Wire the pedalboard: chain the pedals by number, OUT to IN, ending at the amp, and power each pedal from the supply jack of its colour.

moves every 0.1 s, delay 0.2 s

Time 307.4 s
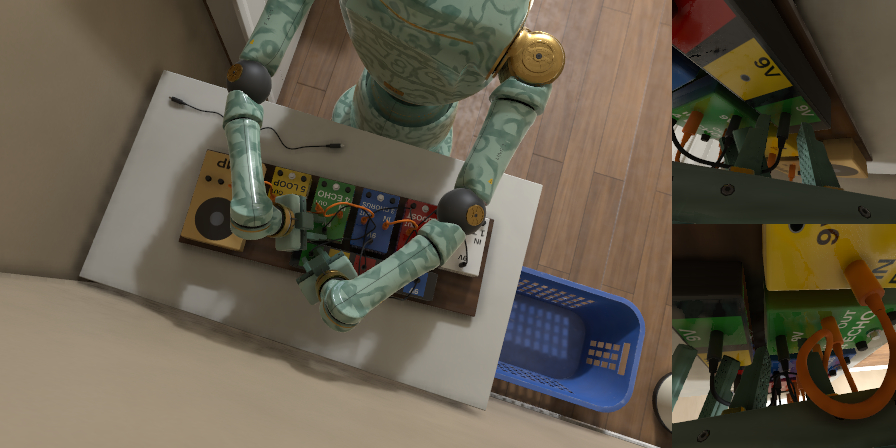C579 R487762296556583501499499600028e453727367 L485763280471582549415501448028e558724297

R489446503500500509500 L506445499494498496500
R485451505500501510530 L506451501494498496530
R475461509500502512500 L507462504493499495500
R464471513500503513500 L508472506492501495500
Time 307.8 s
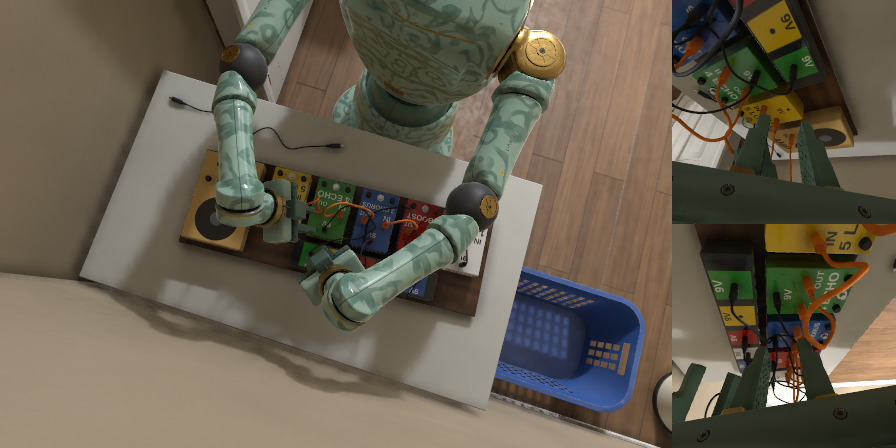C579 R482737297545589501500499600028e454708366 L488738278473587541417501444028e558709297

R454482516500504514500 L509484507492503494500
R447489518500505515500 L510492508491504494500
R443492520501506516500 L511496509490504494500
R442493521501506516500 L512496510490504494500
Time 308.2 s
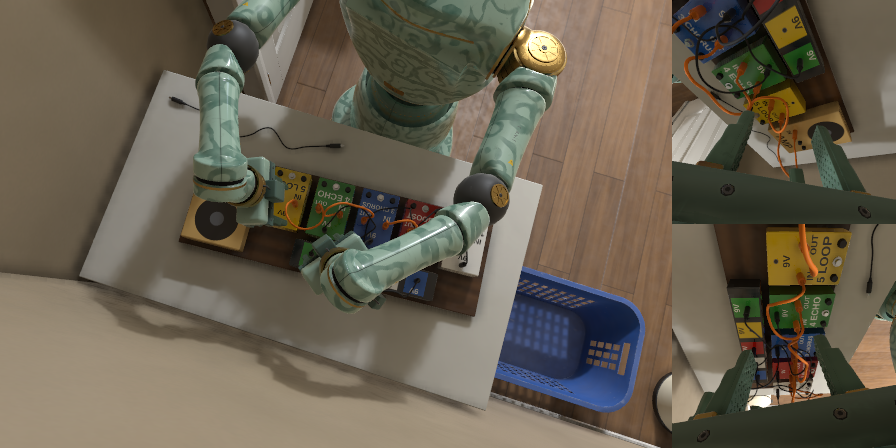C579 R465726303526596499505500600058e447700372 L492727280482594530416501446058e560702297

R443494521501506516500 L511496510491504494500
R442493521502505517500e484485521 L511497509490504494500
R442493520503505517500e489485517 L511496509490504494500
R443492520503506516500e491488516 L511496509490504494500
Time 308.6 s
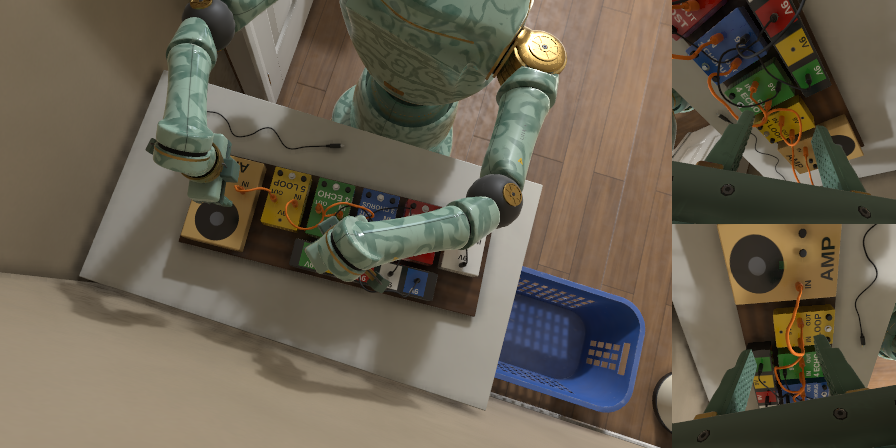C579 R439723313503600500515500599058e439694381 L496726284491598516413500451058e565699296

R443493520502506516500e490493514 L511496510490505495500e509485501
R442494520503506516500 L511497510490504495500e510482502
R442493520503506516500 L511496509490504495500e509484503
R443491520503506516500 L510495509490504495500e507484504
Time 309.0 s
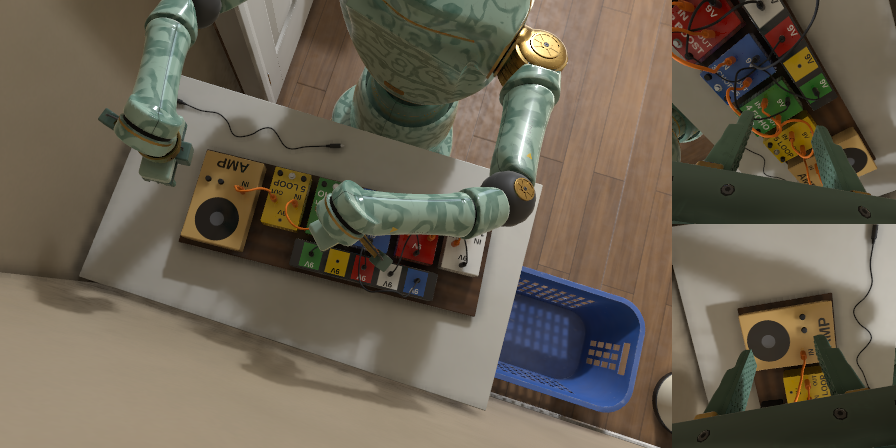C579 R414720323479598505523500597058e435691387 L501724288500600500410500457058e569693296

R443492520504505516500 L511496510489504495500e507483505
R446494518504505515500 L510497509490504495500e505485505
R467496511503503510500 L506498505495502497500e503491503
R490498504
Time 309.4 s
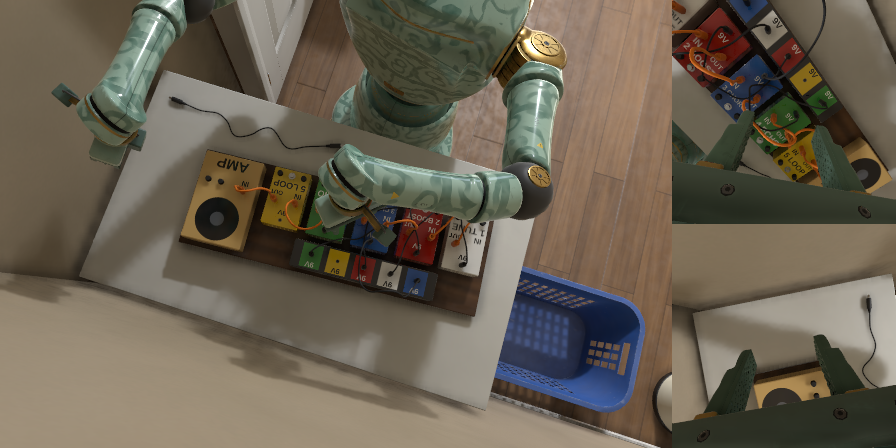C579 R389717332458590514531500595058e433693389 L506723292506598484407500463058e572686298

R501499500500500502500 L502499501500500500500
R501501499 L500500500
hold
hold
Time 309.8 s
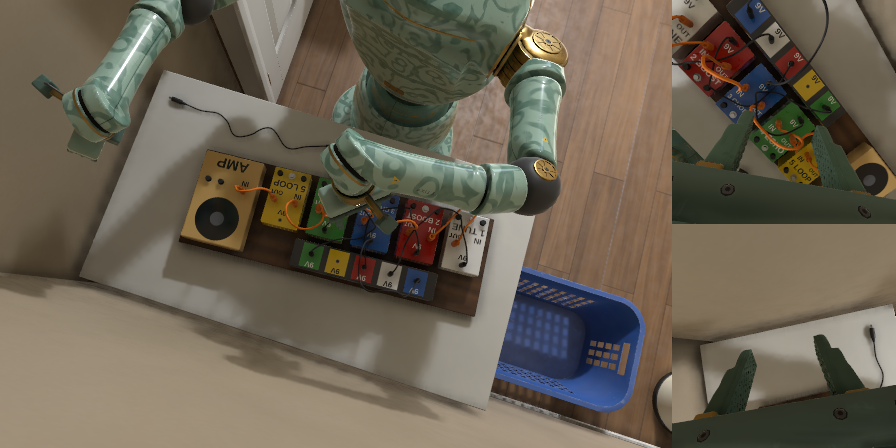C579 R383716334453586517533500594058e433693389 L507722293508598481407500464058e572685298

hold
hold
R501500500
hold
hold
